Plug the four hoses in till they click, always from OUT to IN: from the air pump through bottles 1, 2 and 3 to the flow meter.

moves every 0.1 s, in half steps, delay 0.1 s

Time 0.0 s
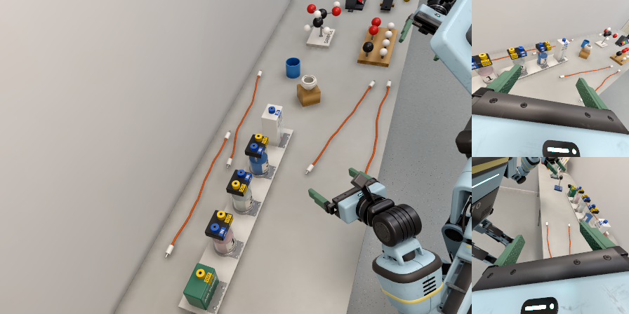C550 R618703508449536422416460537110e696742543 L536709397456538581589504546110e581748308

hold
R500494500 L500492500
R502478500e504476501 L502478500e493488507
R502460498e508454500 L502460500500500502500e493476514
R500450500500500502500e508444500 L500452500e494464511
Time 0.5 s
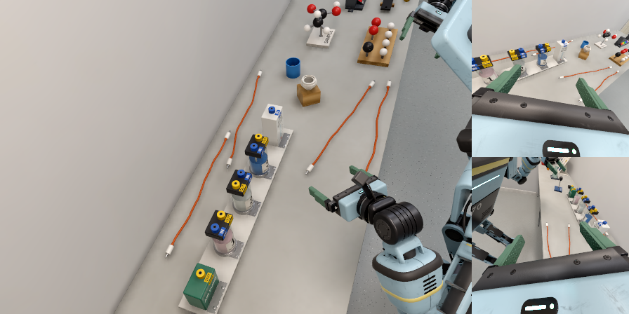C550 R619700508449536422416460537110e696740543 L536705397456538581589504546110e580746309

R500454500e506448499 L500454500e495462507
R500464500e507456496 L500464500e500466508
R498480500500500498500e509470494 L498482500500500498500e504480507
R498498502 Le503496505
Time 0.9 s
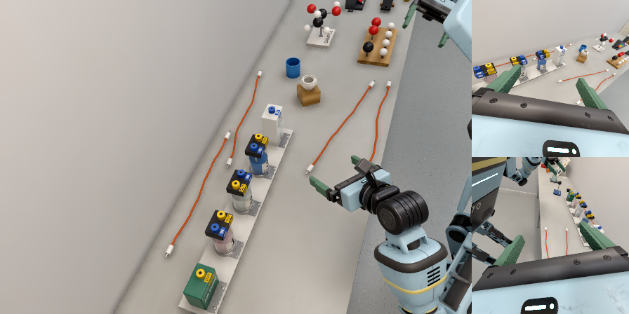C550 R618690508448536422416460537110e698729543 L536696397456537581589504546110e579738311

hold
L500500500
hold
hold
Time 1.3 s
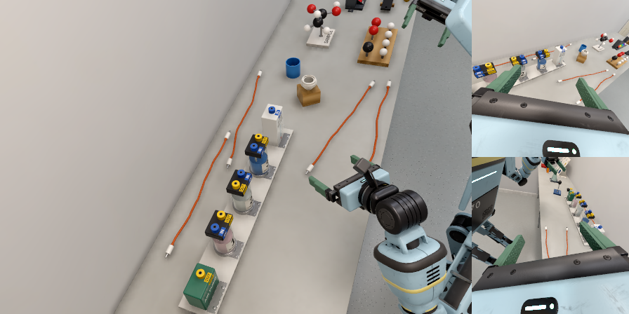C550 R618691509449536422416460537110e698727542 L536696397456538581589504546110e580738311

hold
L500500502
L501500506500502500500
L502502508500504500500e495500507
L502504512498504500500e492504510
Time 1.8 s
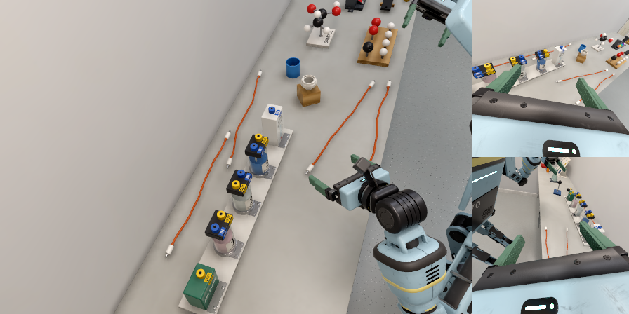C550 R618691508449536422416460537110e698727542 L536696398457538582589504545110e580738311

L503504516498506498500e488504513
L504504518498508498500e486502513
L506506521498510500500e487504515
L509508525498510500500e485506517
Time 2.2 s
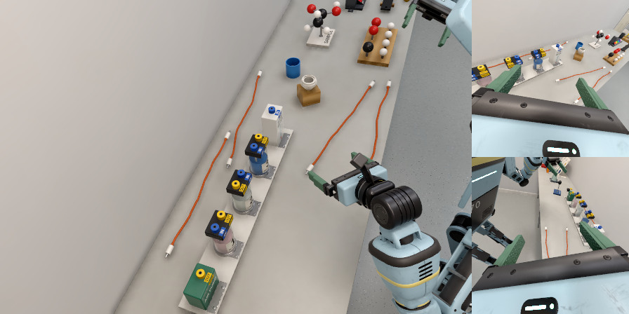C550 R618691508449536422416460537110e698727542 L537697401461539583591504541110e577738314

L510506529498512500500e482504522
L511506533496514501500e480504524
L511506536496516503500e477502527
L514508538495516503500e475502529
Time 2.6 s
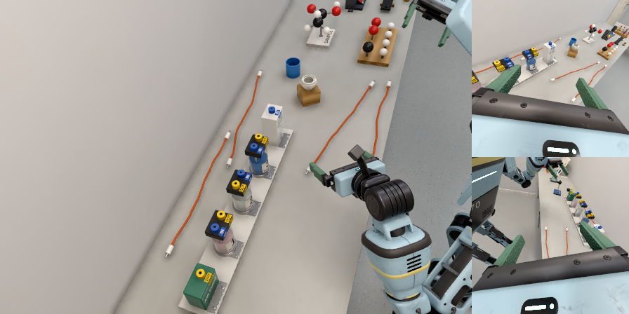C550 R618691508449536422416460537110e698727542 L539699408469541586595505532110e574739319

L516508542495518503500e474500532
R500498500 L519504545495520503500e472496534
L522506547493522504500e471494536
L524506548491522506500e469492537
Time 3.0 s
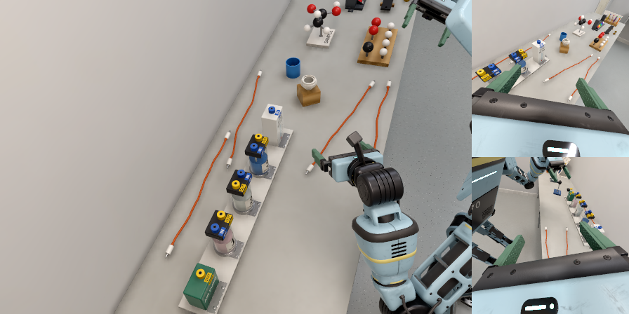C550 R618691508449536422416460537110e698727542 L543700417480544588598509517110e568739325

L528506549491522508500e469490539
L530504549490524510500e467488541
L532504549490526510500e468482543
L535506550488526511500e468478543
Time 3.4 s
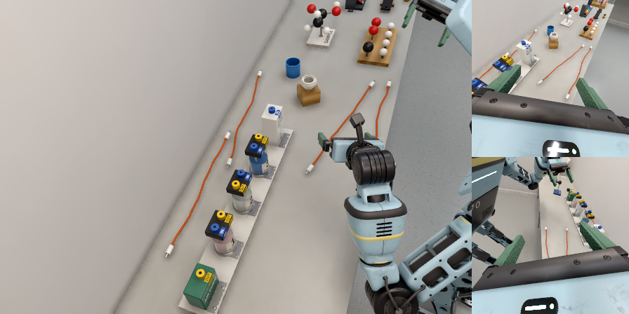C550 R618691508449536422416460537110e698727542 L549702428493550586599516499110e561737334

L538506547486526513500e468474543
L540508545485528515500e468470543
L539510543485528515500e468466543
L537510542483526518500e470462543
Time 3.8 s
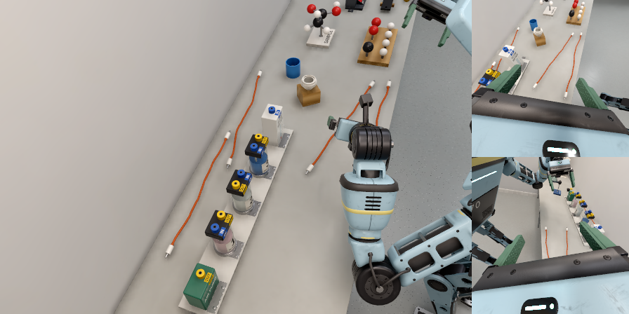C550 R618691508449536422416460537110e698727542 L557704438505559580594524477110e553731344

L536510538482526520500e472456544
L535512532480526520500e474452542
L532516526478526521500e475450540
L527516523478524523500e479446537
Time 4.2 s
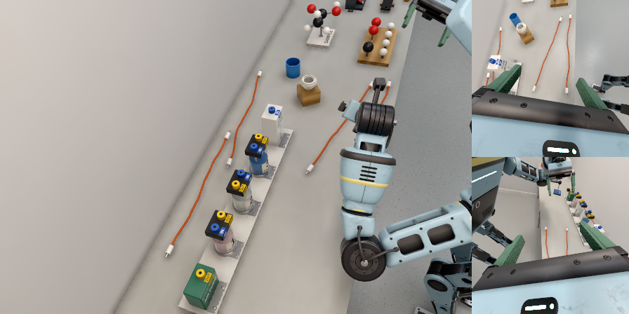C550 R618691508449536422416460537110e698727542 L565706446510572569583532454110e547722353

L522516520478522525500e480442535
L517518515476522525500e484440532
L512520510474520525500e487438529
L505518505474518525500e491434528
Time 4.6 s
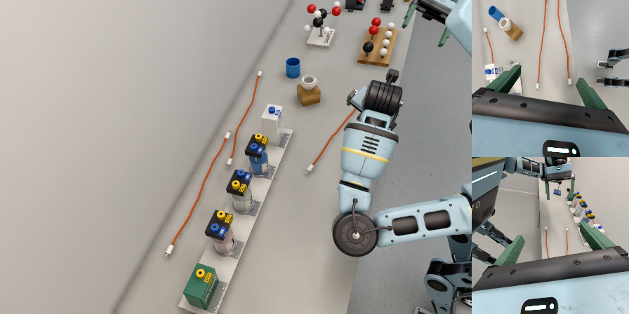C550 R618690508449536422416460537110e698727542 L569710450506584553567536435110e543709361

L498518498474516525500e495434524
L493516495474514525500e496436519
L486514491473512526500e500434520
L479512488473508526500e504434518
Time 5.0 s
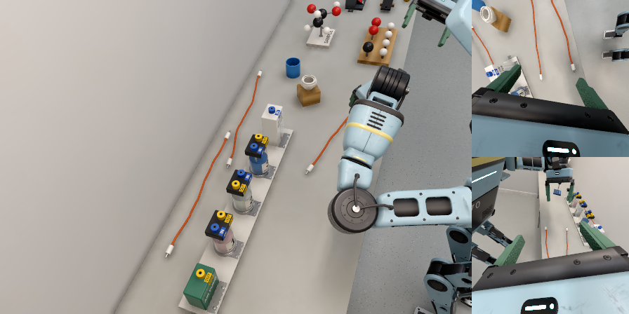C550 R618691508449536422416460537110e698727542 L569714450494593535551533421110e541695366

L475506485474506525500e504438511
L471504479474506525500e506436509
L467502476474504524500e512438508
L465494476476502523500e513438504
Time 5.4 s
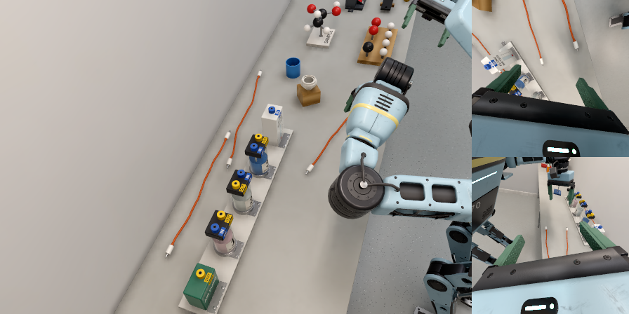C550 R618690508449536422416460537110e698728542 L563716446477596517541526413110e542681369

L462496473476500521500e513448502
L462490471478498521500e514450499
L461488469479496518500e518446496
L463486469479496518500e518450496
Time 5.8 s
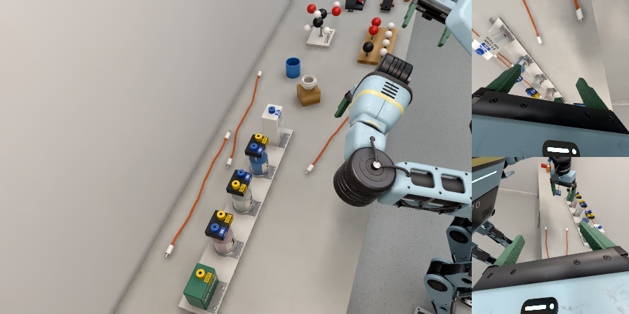C550 R618691508449536422416460537110e698727542 L554714440462592500539516409110e545669369

L465482468481496518500e518456496
L465482468483494516500e517460495
L467480470484494513500e517464495
L470480471486494511500e515470495
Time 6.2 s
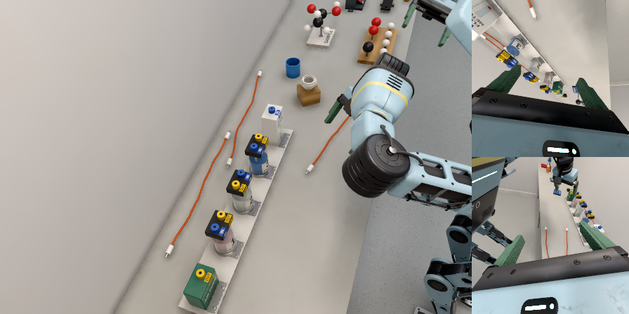C550 R618691508449536422416460537110e698727542 L546711433451586486541508409110e549659368

L474482473488494511500e515472493
L476482474488494511500e515472495
L481484477489496508500e513476495
L484486481493496505500e511482494
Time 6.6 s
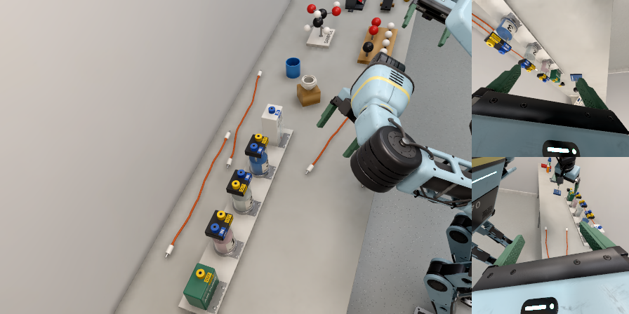C550 R618691508449536422416460537110e698727542 L541707427445580475544502410110e552653367

L487488484495496505500e507488496
L489490488495496505500e506490499
L492494491e506492499
L497498495
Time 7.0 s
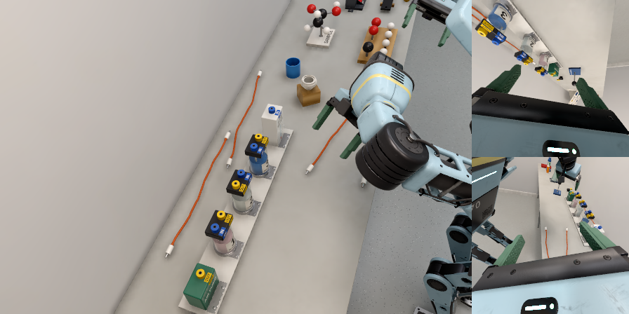C550 R618691508449536422416460537110e698727542 L538704424443577471546500411110e554649366

L500498498498500500500
hold
hold
hold
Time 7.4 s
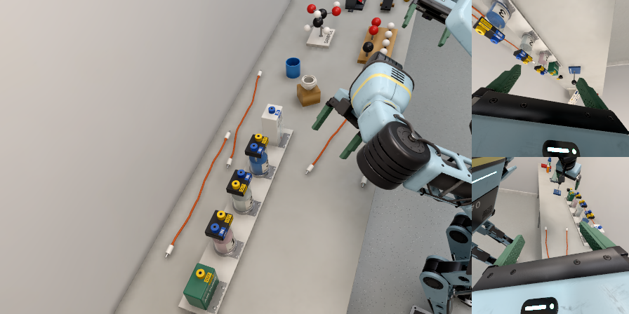C550 R618691508449536422416460537110e698727542 L538704423443577470546500411110e555649366

B502501502
B509505506
B519510512
B529515519
B538520525
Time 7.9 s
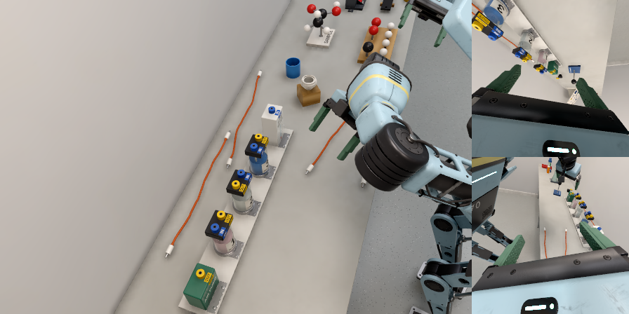C550 R613690508450536421416460535110e691727544 L534703421443576469548500412110e551649364

B545524530
B550527534
B554529536
B557531538
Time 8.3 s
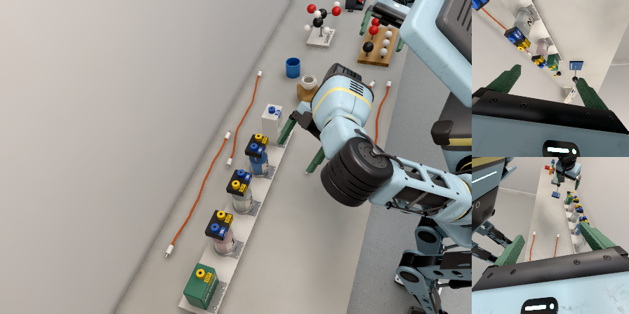C550 R582691506457536417413460528110e658727548 L512704412447577464556500417110e534649357

B558532539
B557531538
B554529536
B549527533
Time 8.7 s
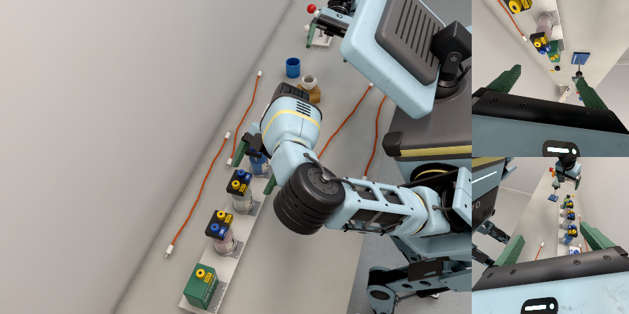C550 R542691498467536413410460517110e613727549 L483704397451577458565500424110e512649344

B544524530
B537520525
B528515519
B518509512
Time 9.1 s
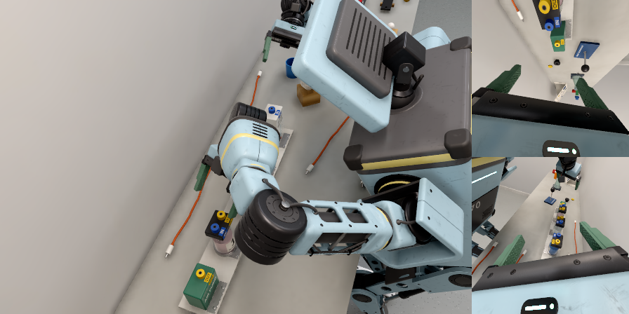C550 R512691488476537410409461509110e578727546 L462704382456577454572500430110e497649333

B509504506
hold
hold
hold
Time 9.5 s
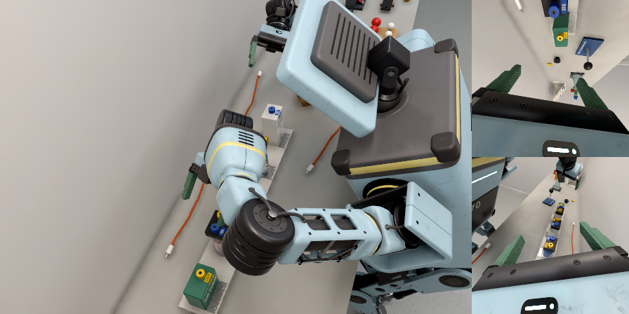C550 R505691486478536410408460507110e569727544 L458704379457577453573500432110e493649330

hold
hold
hold
hold
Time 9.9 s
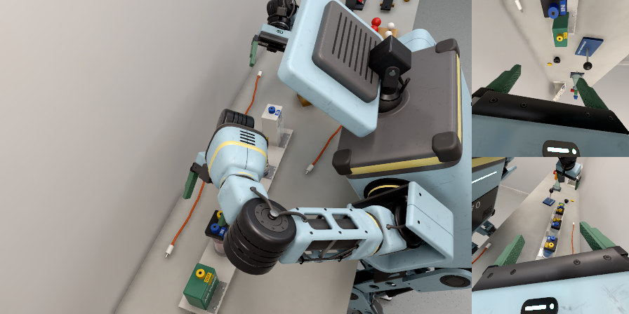C550 R505691486478536410408460507110e569727544 L458704379457577453573500432110e493649330

R479504508504502499497 L481496506500500500497
R456508517509504496490 L462494514500498500490
R449510520517506493500 L452496516500496500500
R451514522524510489493 L452498516500494500493
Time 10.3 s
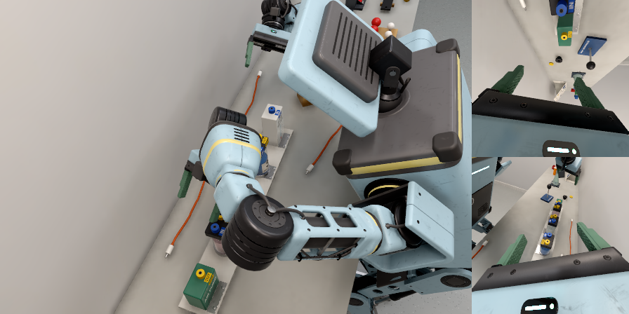C550 R499692488477541412408462506100e566725544 L453703381457577452574500433100e492649332

R453516522530512488500 L456500515500492500500
R453518520532512487492 L456504515500492500492
R455522519534512487500 L456510515500492502500
R455526519534514487492 L456514515500492502492
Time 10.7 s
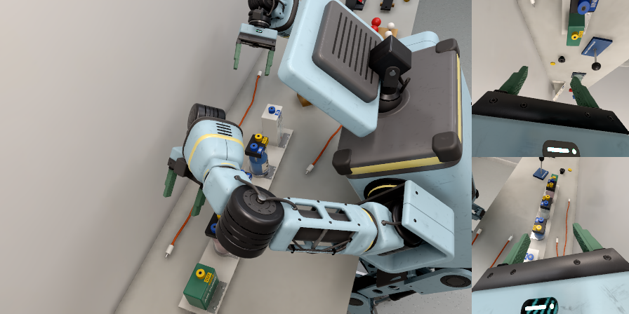C550 R489696493475562426405469506085e559716543 L443704384460577450578499437085e489651338

R458528516532514487500 L458516514500494500500
R460532516532512487493e479454496 L460522514500494500493
R462534516534512487500e483450497 L464526513500492502500
R465536517534514487492e483452495 L466530513500492502492
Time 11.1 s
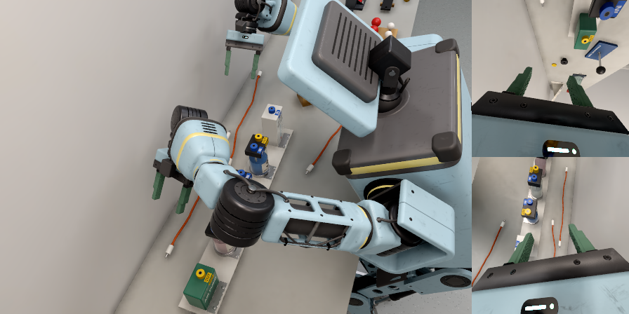C550 R479703497477583449403478509070e551704542 L433709387464577447582500443070e485656348

R468538515532514487500e479464488 L467534511500492500500e490518531
R470542514532512487493e476470484 L471536508500494500493
R472544512534512487500e476470482 L475538509500494502500
R473546509534512487492e478470482 L477542509500492500492
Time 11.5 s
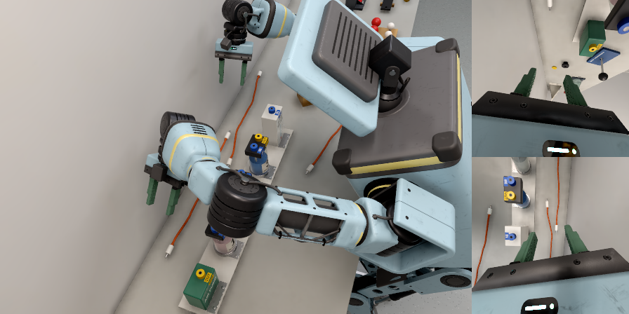C550 R473711500481594471402484513055e548698539 L427715389466577445585500447055e483659353

R475544509532512487500e478470480 L479542508500492500500
R479546508532512487493e477470478 L481544506500492500493
R481548508534512487500e470478471 L485544505500494502500
R483548507534512487494e471484469 L487544505500494502494
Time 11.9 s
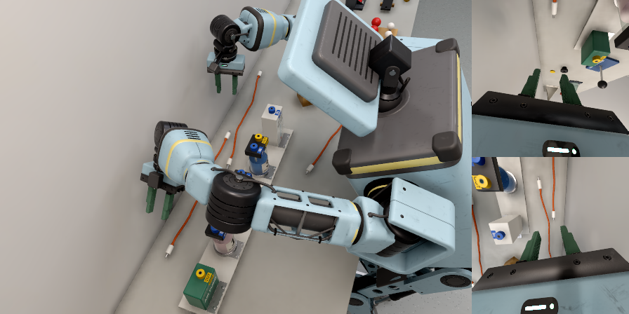C550 R468721502489599497402490519040e542691535 L422725391470576443588500453040e480666359

R485550505532512487500e469486465 L487546505500492500500
R487550505532512487500e468482462 L489546504500492500500
R489554504532512487500e465484456 L493548504500492500500
R489550504532512487500e464486450 L493544504502492500500
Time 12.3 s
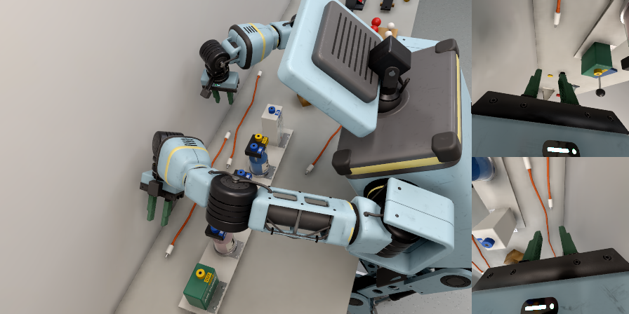C550 R465733504500597522404494526034e535688527 L420735392473576441591500458034e478673363

R491552504534512487500e463502446 L492548502502492500500
R493556504534512487500e462508440 L492552502500494500500
R494568501530512488500e463518438 L495560503500496500500
R493576504524510489500e467532439 L495568503500496502500
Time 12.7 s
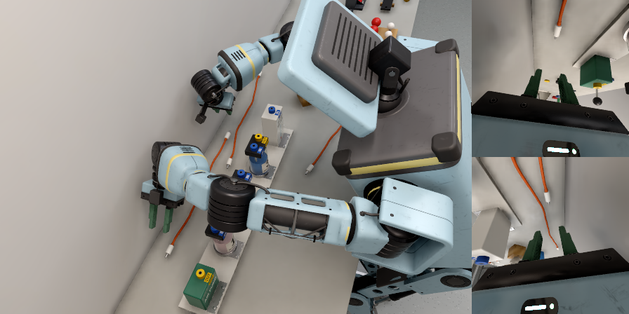C550 R463744505512588546406496533034e527688515 L418746392476577440593500463034e477680367

R496584503515506493500e480548459 L496576503
R496574501 L496566503
R500556500 L500550500500500500500
R500534500 L500530500
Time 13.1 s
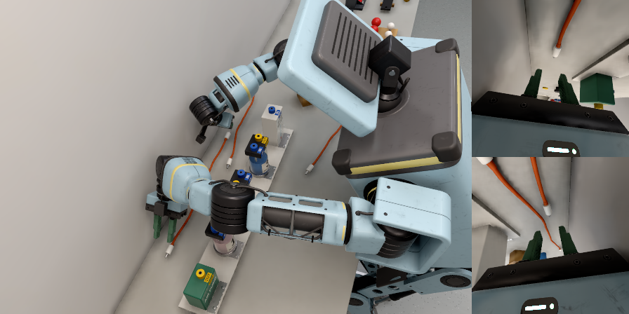C550 R462761505518583553407497537034e522696505 L417761392477576440593500465034e477690371

R500516500 L500514500
hold
R500502500 L500502500
hold
hold
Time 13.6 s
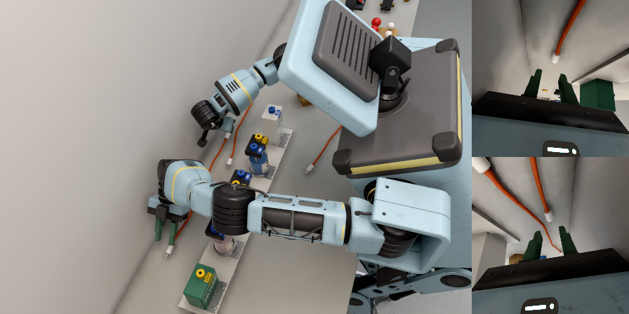C550 R462764505518583553407496537034e521699505 L417764392477577440593500465034e477693372

hold
R498512500500500500496 L502512498
R496526503500498500492 L503526495
R496536503 L503536495
R496536503 L501538496
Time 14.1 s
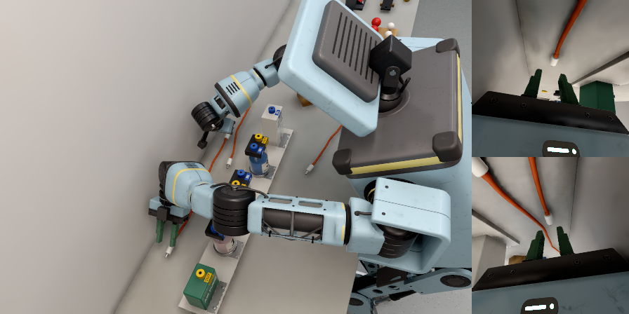C550 R462767506517583553407496536026e521700504 L418767392477577440593500464034e477694372

R498534500 L502536498
R500528500 L500528500
R500520500 L500520500
R500514500 L500514500
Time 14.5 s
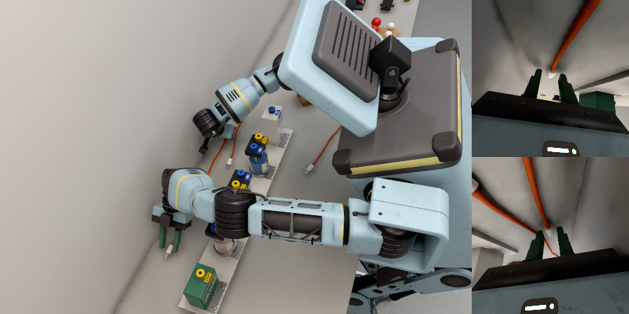C550 R461774506517583553407497536026e521705502 L418774391477576440594500465034e478699373

hold
hold
hold
R500504500500500500474 L500504500500500500466
hold
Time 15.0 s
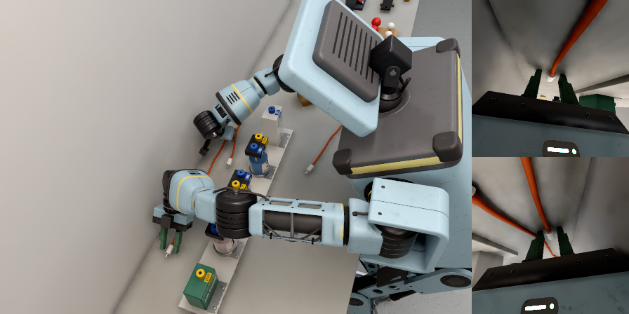C550 R461775506517583553407496536026e521706501 L418776391477576440594500465034e478700374

hold
hold
hold
hold
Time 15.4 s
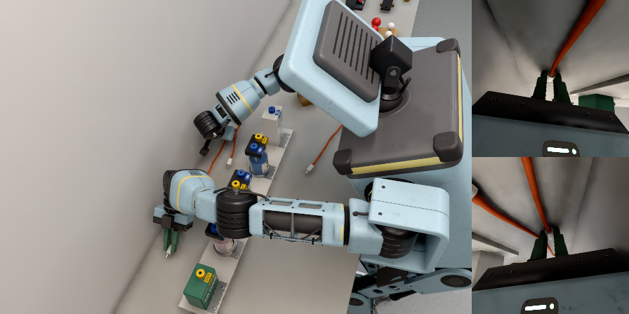C550 R462775506517583553407497536014e521706501 L418776391477576439594500465014e478700374

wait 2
R498482500498500502500 L498484500502500500500
R498456500496500503500 L498462500506500499500
R500428498489500506500 L500442498512500500500
R501416494484500511500 L505438495520500498500
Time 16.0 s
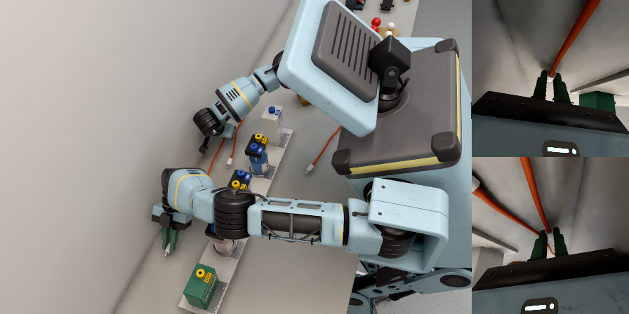C550 R461771506516584552407496536014e521703504 L418772392477577441594500465014e477697372

R502406489479500518500 L505434497529498500500
R501404484476502523500 L507434496533496504500
R500402480476504525500 L509434494536496505500
R503402473476504525500 L511436492536494505500
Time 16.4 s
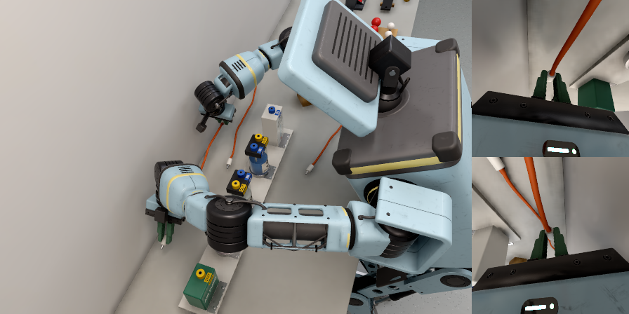C550 R461752504505592539408489537014e527691517 L419758391477587457594508467014e476684357

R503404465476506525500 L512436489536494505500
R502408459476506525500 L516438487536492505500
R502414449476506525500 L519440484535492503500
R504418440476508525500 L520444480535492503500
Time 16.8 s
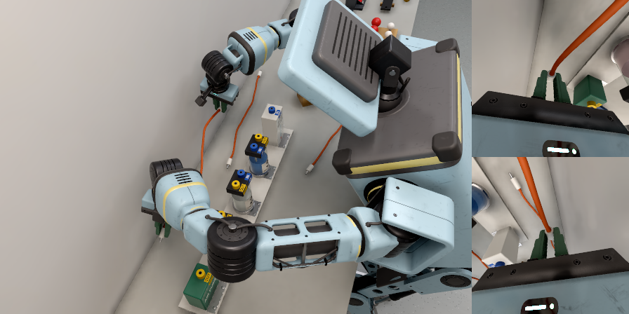C550 R462731496487597522412478543014e534682525 L422743389474595481595521475014e479677337

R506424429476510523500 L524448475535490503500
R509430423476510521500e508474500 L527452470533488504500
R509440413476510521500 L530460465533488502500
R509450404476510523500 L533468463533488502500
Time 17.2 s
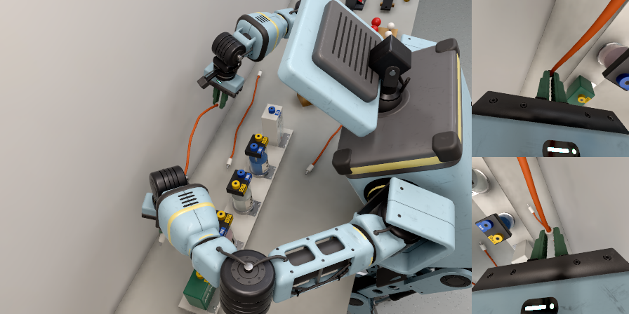C550 R463714481471595506420472554014e537676527 L427732383471596504595529489005e486675318

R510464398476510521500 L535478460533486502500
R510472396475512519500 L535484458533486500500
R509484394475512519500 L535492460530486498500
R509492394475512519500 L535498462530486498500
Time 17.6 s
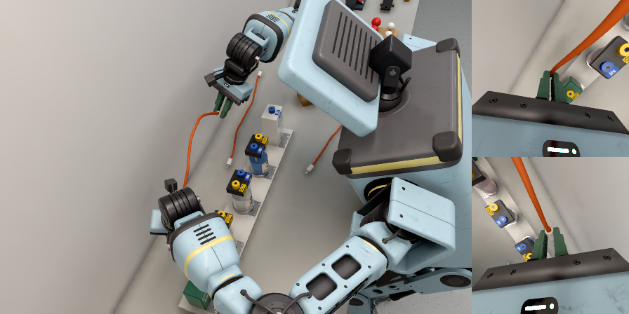C550 R465705459455589493430471565014e535674523 L435726375469592525595531506005e497679299

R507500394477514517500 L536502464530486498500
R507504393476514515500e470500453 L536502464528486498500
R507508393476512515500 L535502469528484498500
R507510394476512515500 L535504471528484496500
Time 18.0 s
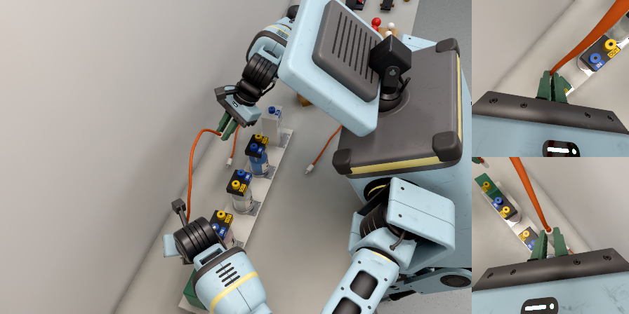C550 R467704435443580482441475577014e529675515 L443726367466585541594526523005e511687286

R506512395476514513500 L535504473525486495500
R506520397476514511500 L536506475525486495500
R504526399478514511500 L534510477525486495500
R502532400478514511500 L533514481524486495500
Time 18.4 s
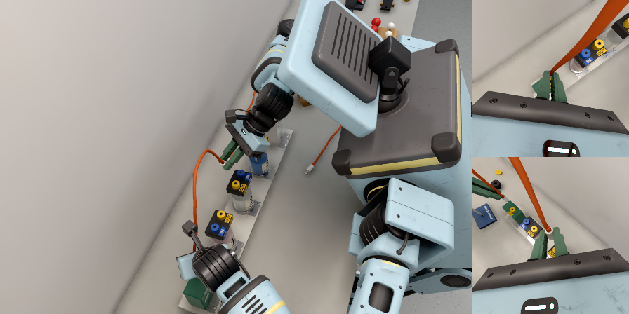C550 R469707412433570475451484586014e522678501 L450727361463576553590517539005e525694278

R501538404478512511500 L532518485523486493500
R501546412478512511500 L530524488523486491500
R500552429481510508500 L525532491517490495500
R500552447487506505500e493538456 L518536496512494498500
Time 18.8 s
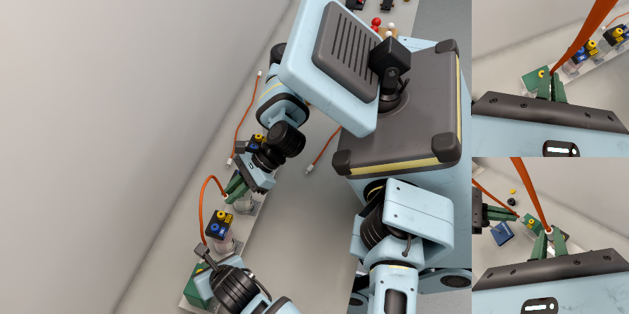C550 R469716391425560471460495592014e516687484 L457731357460568562586505551005e538698273

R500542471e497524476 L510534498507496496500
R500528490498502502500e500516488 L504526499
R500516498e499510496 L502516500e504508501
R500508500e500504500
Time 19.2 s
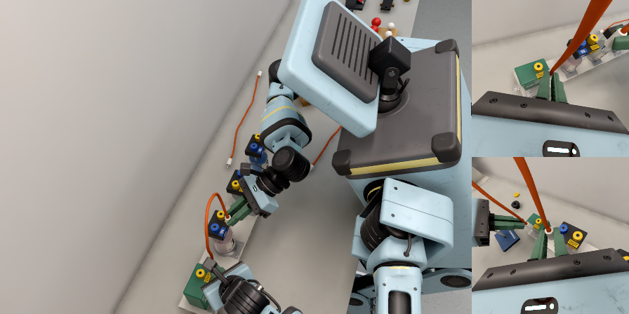C550 R469725383422555470463500593014e515693477 L460738357459564564584500554005e542700272

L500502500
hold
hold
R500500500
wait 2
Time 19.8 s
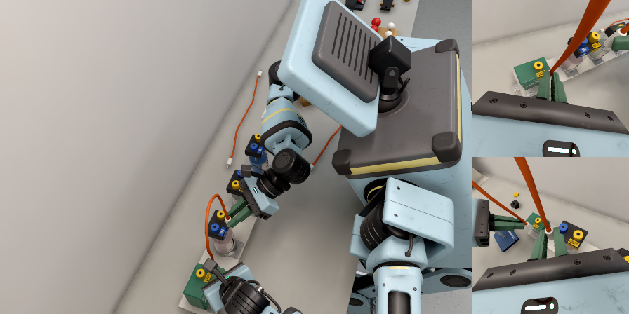C550 R469726383422556470464500593014e515693477 L460739356459565564584500554005e542700272

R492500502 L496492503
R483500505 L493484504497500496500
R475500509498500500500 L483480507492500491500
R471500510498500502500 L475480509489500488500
